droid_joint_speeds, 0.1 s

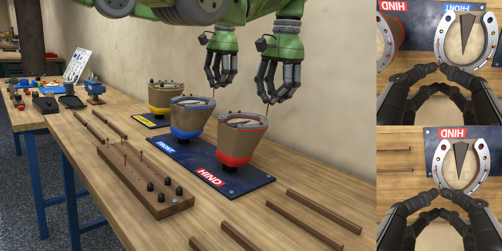R joints -5 23 41 44 128 138 43, 614 -153 207, -1 0 -100, 0 100 0, 1, tips 18 -8 147, 18 9 146, -18 5 146, -18 -6 146. L joints -16 29 35 41 50 -134 -25, 616 48 208, -1 0 -100, 0 100 0, 1, tips 18 7 146, 18 -10 146, -18 -5 146, -18 6 145. Torso joints 819. Base. Camera 58 -527 346, 58 74 -33, 80 -60 6

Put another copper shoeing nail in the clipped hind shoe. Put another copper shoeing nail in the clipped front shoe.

[0.02, 0.08, -0.09, -0.04, 0.06, -0.08, 0.04, 1.00, 0.000, 0.000, 0.000, 0.000, 0.000, 0.000, 0.000, 0.000, 0.000, 0.000, 0.000, 0.000, 0.00, 0.05, -0.05, -0.03, -0.03, 0.04, -0.03, 1.00, 0.000, 0.000, 0.000, 0.000, 0.000, 0.000, 0.000, 0.000, 0.000, 0.000, 0.000, 0.000, 0.000, 0.000, 0.000, 0.00]
